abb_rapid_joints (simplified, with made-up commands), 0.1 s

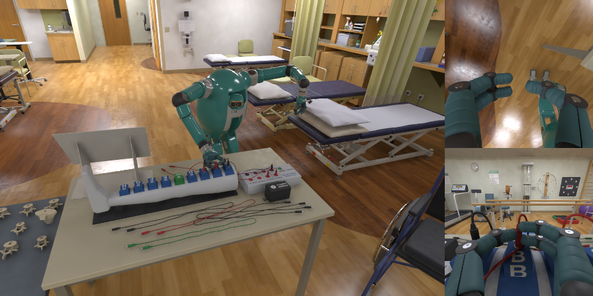R joints 79 85 -118 95 -34 -69 -119, 570 -575 189, 92 -39 5, -40 -92 5, 2, tips 0 -11 129, 12 8 130, -12 9 130. L joints 84 85 -70 106 -82 85 -49, 442 344 195, 0 0 -100, 1 -100 0, 18, tips 0 18 129, 12 -17 131, -12 -17 131. Torso joints 473. Base. Camera 1408 -1298 912, -65 59 -49, 66 75 2
T_ROB_R: MoveAbsJ [78.9,84.6,-117.8,95.3,-34.2,-69.1,-119.4], v10, fine, tool0;
T_ROB_R: g_MoveTo 2.0;
T_ROB_R: Set_thumb [0.0,-10.7,128.7];
T_ROB_R: Set_index [11.5,7.8,130.1];
T_ROB_R: Set_middle [-11.5,9.1,130.2];
T_ROB_L: MoveAbsJ [83.7,84.7,-70.1,106.3,-82.1,84.9,-48.7], v10, fine, tool0;
T_ROB_L: g_MoveTo 18.2;
T_ROB_L: Set_thumb [0.0,18.4,129.3];
T_ROB_L: Set_index [11.5,-16.9,130.6];
T_ROB_L: Set_middle [-11.5,-16.9,130.6];
Set_torso [472.7];
Set_base [0.0,0.0,0.0];

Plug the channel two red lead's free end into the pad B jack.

T_ROB_R: MoveAbsJ [78.5,84.1,-117.8,94.6,-34.1,-68.6,-118.9], v150, fine, tool0;
T_ROB_R: g_MoveTo 0.0;
T_ROB_R: Set_thumb [0.0,5.4,117.2];
T_ROB_R: Set_index [11.5,-5.3,121.8];
T_ROB_R: Set_middle [-11.5,-5.8,121.4];
T_ROB_L: MoveAbsJ [84.1,84.6,-69.9,106.2,-82.1,85.3,-48.5], v40, fine, tool0;
T_ROB_L: g_MoveTo 18.5;
T_ROB_L: Set_thumb [0.0,18.2,129.3];
T_ROB_L: Set_index [11.5,-16.6,130.6];
T_ROB_L: Set_middle [-11.5,-16.6,130.6];
Set_torso [471.6];
